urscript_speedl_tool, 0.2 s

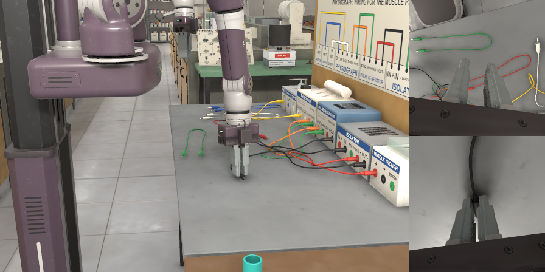R 88 418 1131, 3 99 -11, 92 1 38, 11. L -68 169 1606, 1 98 -19, 33 17 93, 24. Base. Camera 1217, 0 28 96, 100 1 0

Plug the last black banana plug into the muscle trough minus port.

speedl(in_tool([-0.048, 0.030, -0.089, 0.14, -0.04, -0.13]), a=5) # right
rq_move(255) # right
speedl(in_tool([0.000, 0.000, 0.000, 0.00, 0.00, 0.00]), a=5) # left
rq_move(190) # left
set_base([0.000, 0.000, 0.00])
